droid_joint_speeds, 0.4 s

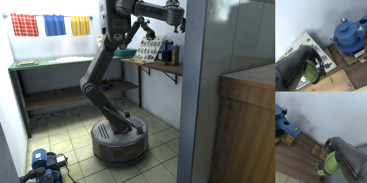R joints 63 50 -54 123 52 -89 52, 473 -184 1036, 0 0 -100, 99 13 0, 23, tips 17 21 106, 17 73 107, 6 44 74, -10 40 66, -21 39 60. L joints 23 25 -12 131 17 -113 31, 434 234 980, 0 1 -100, -99 -14 0, 2, tips 18 -34 106, 18 -58 108, 7 -43 69, -10 -41 62, -22 -40 56. Torso joints 457. Base. Camera -329 -1296 1027, 35 88 -32, 93 -38 -3

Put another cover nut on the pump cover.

[-0.01, 0.00, 0.00, 0.00, 0.00, 0.00, 0.00, 0.75, 0.000, 0.000, 0.000, 0.000, 0.000, 0.000, 0.000, 0.000, 0.000, 0.000, 0.000, 0.000, 0.000, 0.000, 0.000, 1.09, 0.22, -1.38, -0.26, 0.50, -0.10, 1.39, 1.00, 0.000, 0.000, 0.000, 0.000, 0.000, 0.000, 0.000, 0.000, 0.000, 0.000, 0.000, 0.000, 0.000, 0.000, 0.000, 0.002, 0.000, 0.000, 0.000]
